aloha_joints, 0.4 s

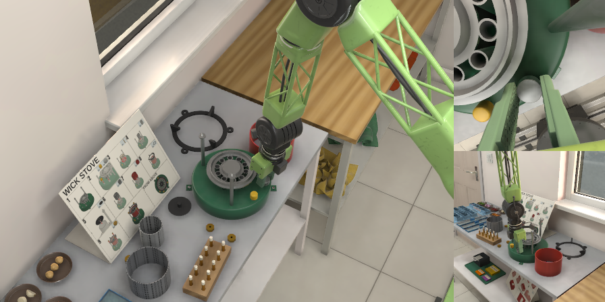R joints 7 47 127 15 -1 -8, 719 -84 51, 13 -2 -99, -25 -97 -1, 26. Torso joints 609. Base. Camera 246 925 1445, 33 -57 -75, -86 -51 0
[0.125, 0.826, 2.210, 0.264, -0.023, -0.137, 0.25, 0.609, 0.000, 0.000, 0.000]

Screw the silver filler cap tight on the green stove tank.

[0.128, 0.825, 2.207, -0.065, -0.013, -0.398, 0.40, 0.609, 0.000, 0.000, 0.000]
